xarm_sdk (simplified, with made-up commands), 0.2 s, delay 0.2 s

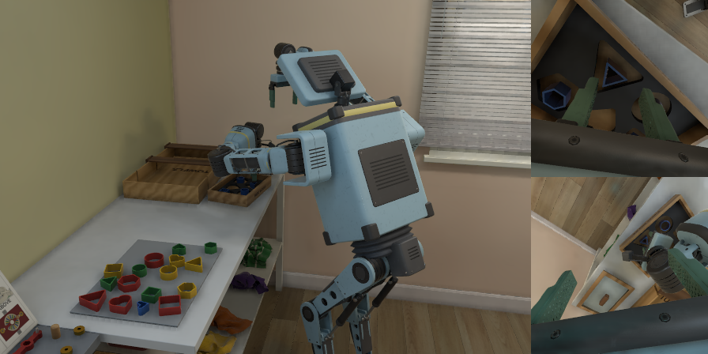R 432 20 411, 0 0 -100, 0 100 0, 110. L 530 105 77, 0 0 -100, -87 50 0, 49. Base. Camera -1164 1330 841, 75 -57 -35, -60 -80 1
right.set_servo_cartesian([431.6, 19.9, 411.0, 180.0, 0.1, -180.0])
right.set_gripper_position(850)
left.set_servo_cartesian([530.3, 105.3, 76.7, -179.8, 0.1, -119.7])
left.set_gripper_position(381)
base.move(0.0, 0.0, 0.0)

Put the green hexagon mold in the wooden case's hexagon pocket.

right.set_servo_cartesian([431.4, 20.2, 411.0, 180.0, 0.1, -180.0])
left.set_servo_cartesian([487.4, 179.4, 97.6, -180.1, -0.1, -123.1])
base.move(0.1, -0.1, 0.0)
